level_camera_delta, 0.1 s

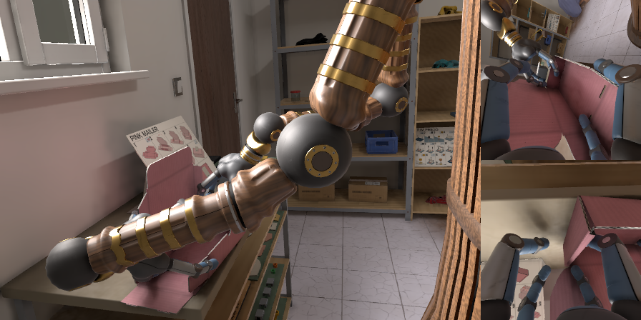R -105 394 988, -59 80 10, -72 -47 -51, 70, tips 0 -45 179, 50 0 179, 0 45 179, -45 0 179. L -165 372 764, 44 30 85, 72 44 -53, 170, tips 0 95 179, 90 0 180, -1 -94 178, -80 -6 181. Base. Camera 454, -2 25 97, 100 8 0

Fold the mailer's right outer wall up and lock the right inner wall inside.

R504498502502514504501t500499500i495500499m500500500r499500500 L501503499500500498485t500498500i500500500m501503501r486506497 B500500500
